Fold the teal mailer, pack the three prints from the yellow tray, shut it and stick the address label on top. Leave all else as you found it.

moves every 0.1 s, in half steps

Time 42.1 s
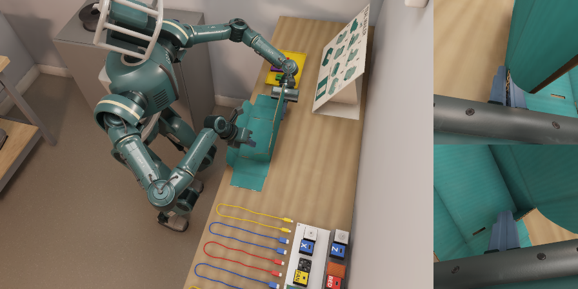C554 R503781446560579512574450456000e428746377 L530792482474553419405499530002e492750580

hold
hold
hold
hold
R496500499511516495540
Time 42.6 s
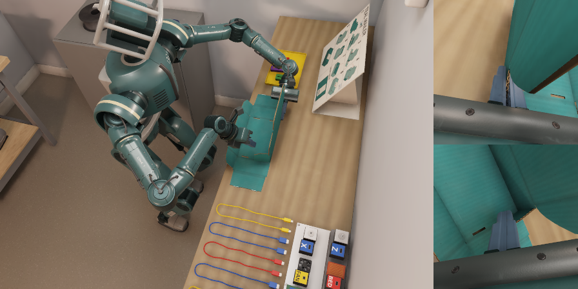C554 R503781446560579512574450456000e428746377 L530792482474553419405499530002e492750580

R489500498522534489500
R485502494531548483500
R482502495538558480500
R481502496542562478500
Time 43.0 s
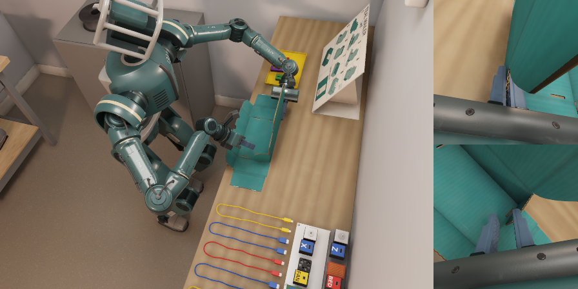C554 R499781445572569506548457424026e423754377 L530792482474553419405499530002e492750580

R482500497540562477500
R486500495531550483500e499538519
R489500498525536488500e515486503
R490502500521530490500e538422490
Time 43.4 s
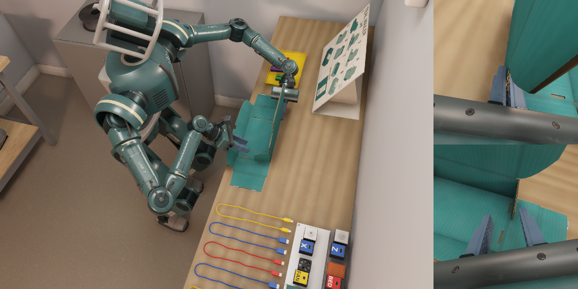C554 R496781444580559493510475404040e423760379 L530792482474553419405499530002e492750580

R491504499521532490500e555386491
R492512497522534489500e564380513
R491522496525538488500e566398531
R490530493525538488500e559428541
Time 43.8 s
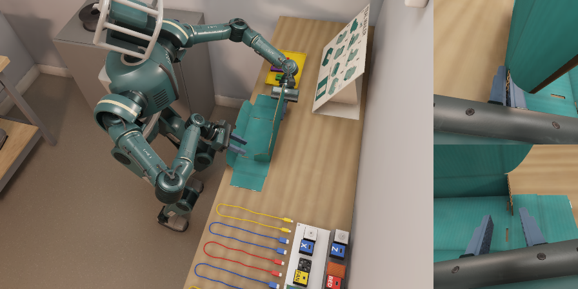C554 R494784444582554481483492402040e436736382 L530792482474553419405499530002e492750580

R493552495516524494500e557436551
R501570498507510500497e561428566
R519544494502502501497e539440549
R532504488500500500489e509464516
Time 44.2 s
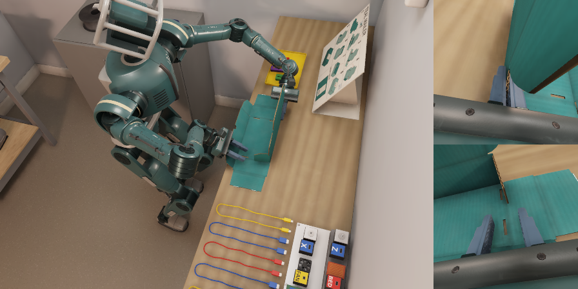C554 R495794443582552476472500404037e447723393 L530792482474553419405499530002e492750580

R538486487
R542486488501502503486
R540490491 L498502499500502500500
R532496493500500500483
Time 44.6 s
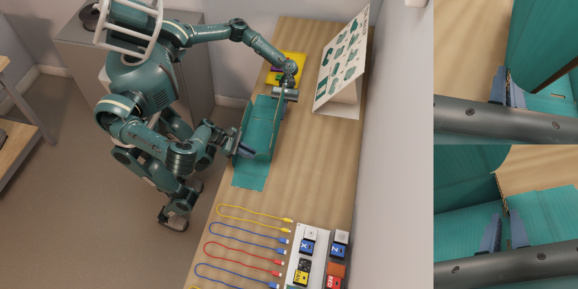C554 R503791441581553476472500404014e446719393 L530792482474553419405500530002e492750580

R519500496
R509502501
hold
hold
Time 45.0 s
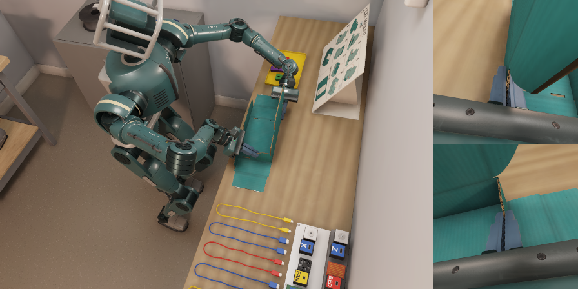C554 R506791440582553477473500404002e446719393 L530792482474553419405500530002e492750580

hold
R501504498 L498502499500502500511
L501498503
R501506498 L506488519
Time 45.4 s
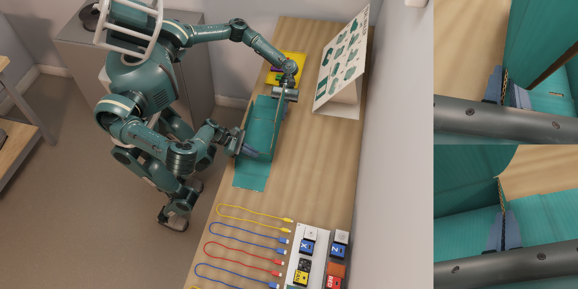C554 R506791440582553477472500404002e446719393 L530792483474553419405500531013e492750580

L515470542
L522458564
L524452570502498497486
L522468552515490486500
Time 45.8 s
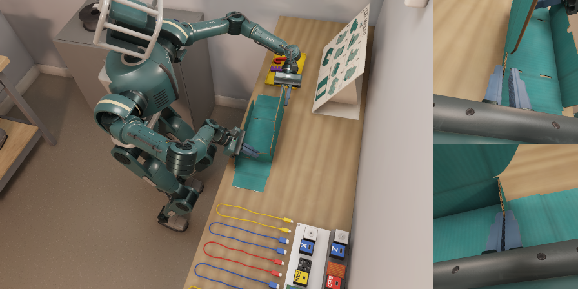C554 R506791440582553477472500404002e446719393 L535783496477555420404502529007e490746587

L520488528530480474500e487452537
L517498514537476467500e490446529
L518502513538474466500
L519510508537474467500
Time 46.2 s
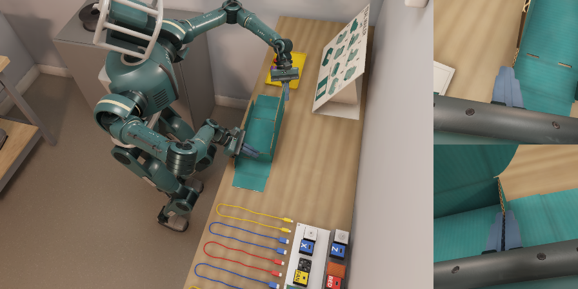C554 R506791440582552477472500404002e446719393 L538783500503575434403517516000e488735593

L522518500533478469500
L521536483521486480500
L514552473507494493500
L478540490503496492500
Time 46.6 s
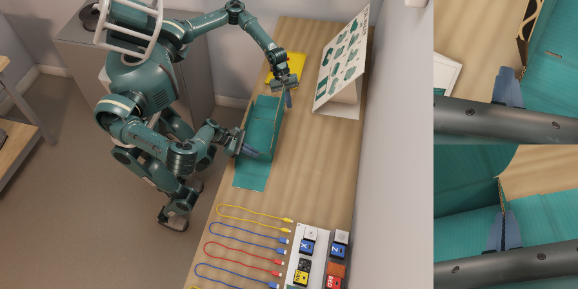C554 R506791440582552477472500404002e446719393 L541792496522583449405531508000e490733589

L442514511502494487500
L423500505501492484500
L424502484504492483500
L437502457508492481500
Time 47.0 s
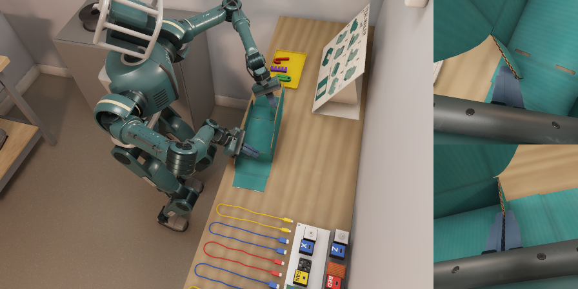C554 R506791440582552477473500404002e446719393 L526792495536580452410543504000e487733594

L455500435510494482500e538500438
L485500424515496486500e548500409
L510500426518496488500e545500400
L520500443513498492500e531494424
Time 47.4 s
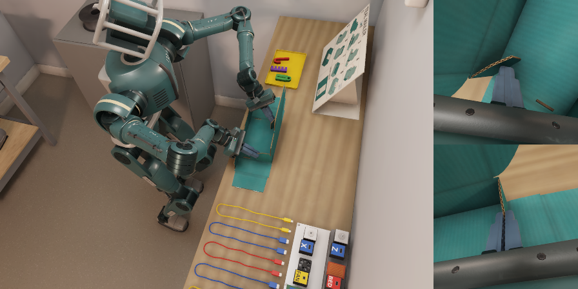C554 R506791440582552476472500404002e447719393 L523792480546581463415552507000e496733577

L520500468508500496500
L514498487
hold
L503500499500500500500
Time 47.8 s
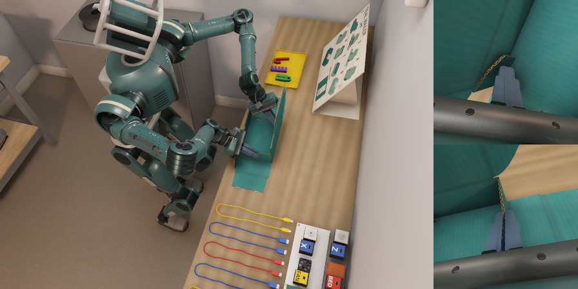C554 R506791440582552476472500404002e446720393 L525792477547581465415552508000e498732571

L501498503
L484488516497500501500
L470474530492500502500
L465454544488500504500
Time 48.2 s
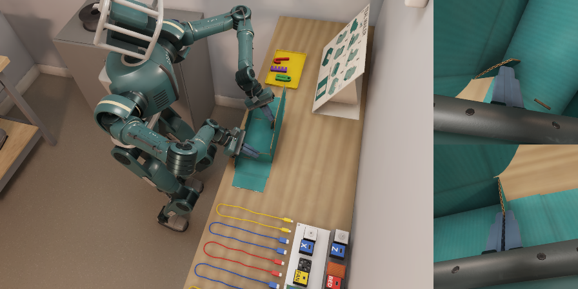C554 R506791440582552476472500404002e446720393 L521788482546580461415552506000e497732576

L470442550488500506500
L483462532491502506500
L493488510
hold
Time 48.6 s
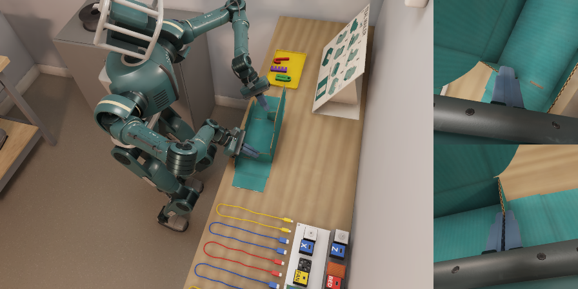C554 R506791440582552476472500404002e446720393 L517781487543579457413550504000e492729586

hold
hold
hold
hold
L482502519509504511516
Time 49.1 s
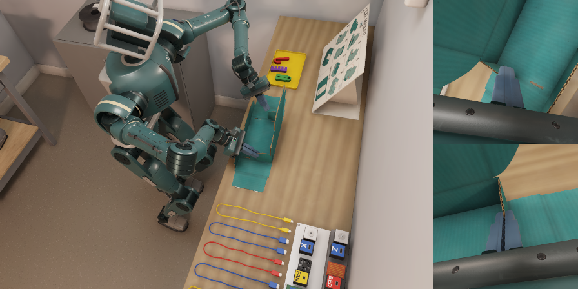C554 R506791440582552476472500404002e446720393 L518781487543579457413550504000e492729586

L458502539520508524500
L440500556527510531500e489470516
L426504565532512539500
L425514567533514540500
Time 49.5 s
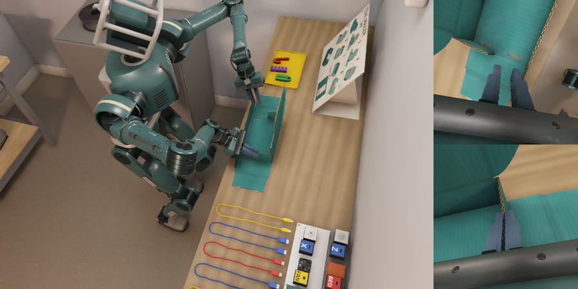C554 R506791440582552476472500404002e447720393 L505781499521593471405527518016e489724590

L435528559529514535500
L459550538518508522500
L487566515509502508511
L514544500
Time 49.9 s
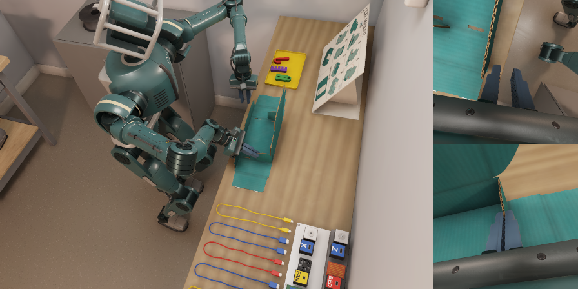C554 R506791440582552476472500404002e446720393 L496791508504599485404508526022e489727591

L534512497500500500520
L535498492
L527496485500500500519
L520496475e514490476
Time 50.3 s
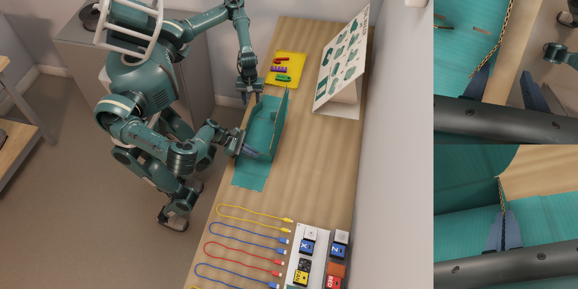C554 R506791440582552476471500404002e447720393 L503793506503599485404507526051e490728588

L516496467500500500508
L510498461
L505498457
L500498458
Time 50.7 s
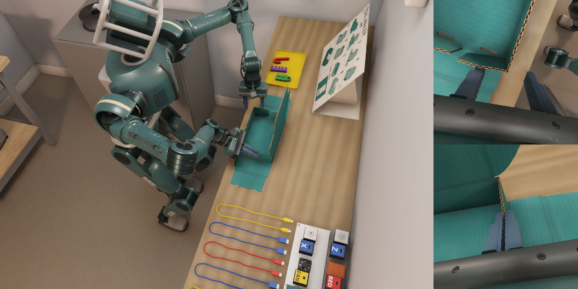C554 R506791440582552476471500404002e447720393 L505792499503599485404507526059e495727580

L493500461498500499487
L492500463
L488502465500500500477
L484502470
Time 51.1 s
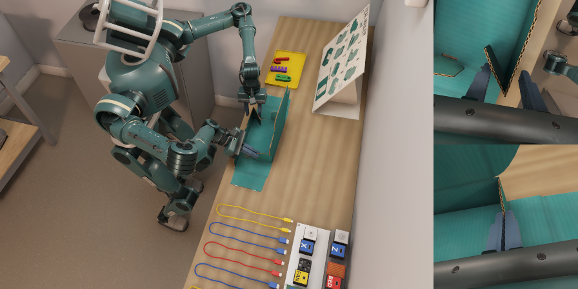C554 R506791440582552476472500404002e447719393 L503792490504599485404507526037e497727573

L484502474500500500478
L485502483
L485502490500500500484
L487502494
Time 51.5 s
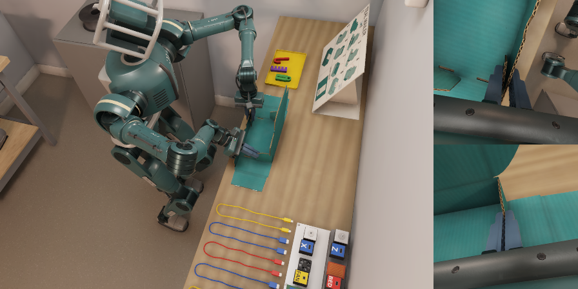C554 R506791440582552477473500404002e446719393 L500792486504599485404508526010e499727569

L489502495
hold
hold
L498502499500502500496
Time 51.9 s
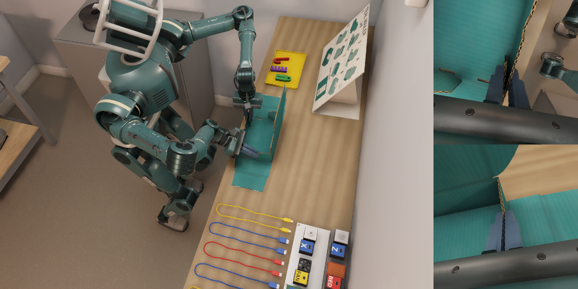C554 R506791440582552477473500404002e446719393 L499792485504599485404507526009e499727568

L500500500500502500513
L506494502
L514486507499500502524
L522472518
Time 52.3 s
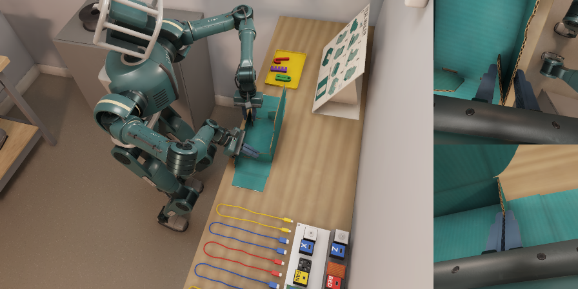C554 R506791440582552476472500404002e447719393 L500791486503599485404507526031e499727569

L524458529500500500505
L518454534
L511458537e485476536
L506476523
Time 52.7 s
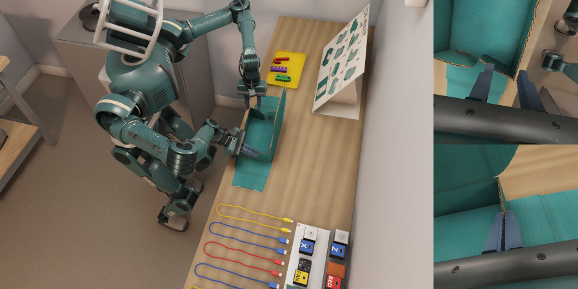C554 R506791440582552476472500404002e447719393 L504782493503599485404507526036e496722577

hold
L500500500500500500500
hold
hold
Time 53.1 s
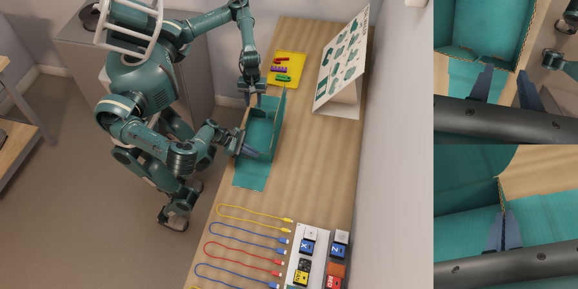C554 R506791440582552476472500404002e447720393 L504781494504599485404508526036e495722578

hold
hold
L516498516494480505464
L534494531485460511500
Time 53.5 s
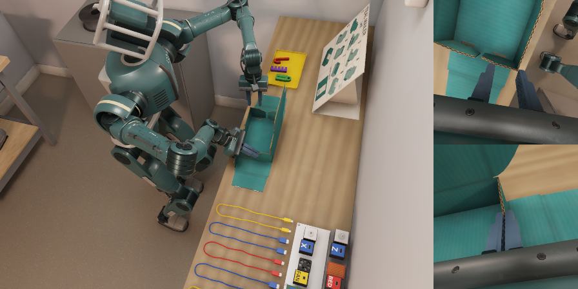C554 R506791440582552476472500404002e447720393 L506780496503598482401505516028e495722580

R498498499504500501500 L549492546479442517500
R497494498510500500500 L557490554474430521500
R498490496511500498500 L560488558472426522500
R498488496511500495500e488492489 L558488560474426521500
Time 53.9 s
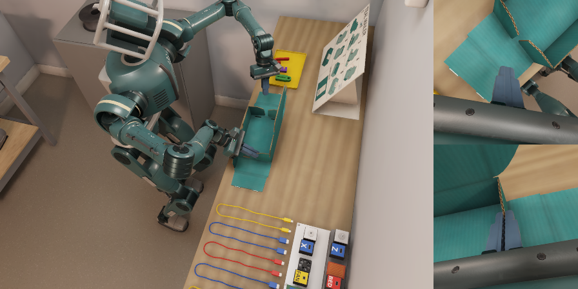C554 R506790440582553480472506404002e444719390 L519778508502593464407488464000e486726595

R499486497511500495500e486494485 L557494559474426521500
R499488497509500497500e486498485 L554502559472426522500
R498494499 L547510562472424522500
L541520560474426521500
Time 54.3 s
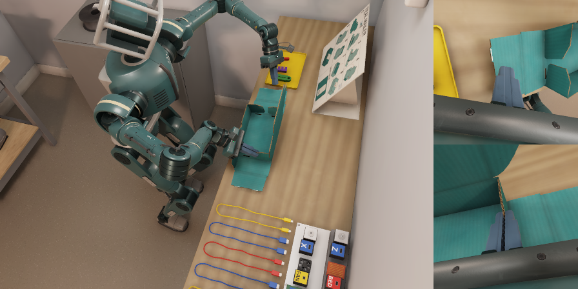C554 R506788439583553482473511405002e442718388 L530779521513585449445463425000e476729606

L539536553478434518500
L536552539483446515500
L527568514490468508500
L515576489e517514485
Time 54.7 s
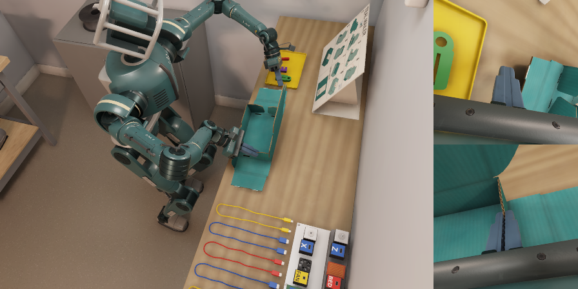C554 R506788439583553482472511405002e442718388 L537791527523580445476450417000e471733611

R501500498501500498500 L500554461e529506476
L489526449
L491506464
hold
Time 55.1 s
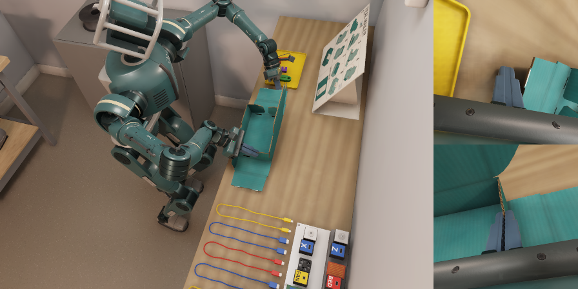C554 R506788439583553482472512405002e442718388 L535797519523580445475450417000e476734606

L498500499
hold
R500502500 L498498499
R501506503497500501500 L498488492503500499500
R502512504492500502500 L497472483505498496500
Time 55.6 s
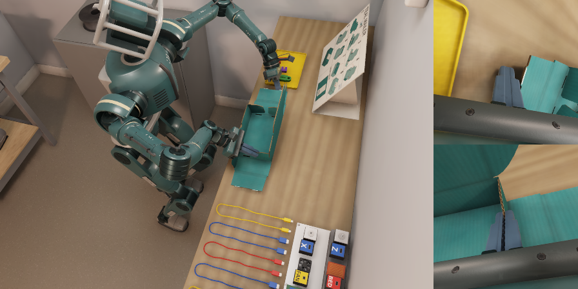C554 R506788439583553482472511405002e442718388 L535796519523581445475451417000e476734606

R503520507488500504500 L493456478506498495500
R503522507485500504500 L492442473510498492514
R501518506 L493442471513498492500
L492448470510498492527
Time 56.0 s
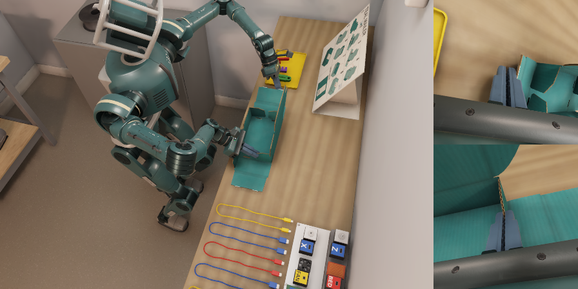C554 R506791440581553476471501404002e446719393 L533785513529583452474459413007e479730604

L491456467510498492500
L491462464510498492524
L490470462510500492500e526474467
L490476462510500492518e524474468
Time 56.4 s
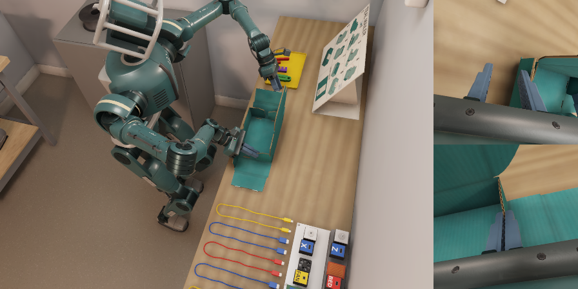C554 R506791440581553476471501404002e446719393 L531776506534585459473467409040e484726598

L489482463510498492500e525482464
L491490464509498494513e524488465
L494498459511500495500
L497500454512500496505
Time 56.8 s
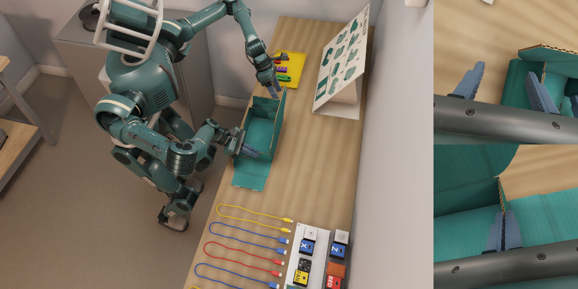C554 R506791440581553476471501404002e446719393 L529773498539586466472476407062e489722589

L495508458513500495500
L492512465516500491500
L492516470516498491500
R500506500500498500500 L492518470516498491500
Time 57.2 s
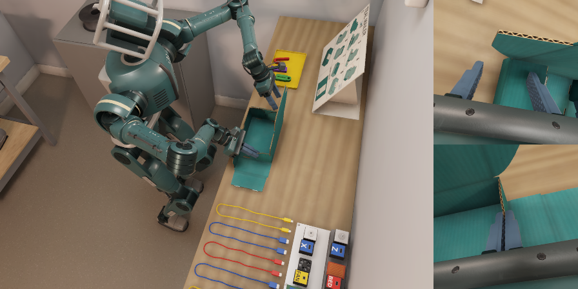C554 R506791440581553476471501404002e447719393 L528776490544587477472489405066e495720577

L494524474513500492500
L495528479510502492500
L496534488507500493500
L497540493505500493500
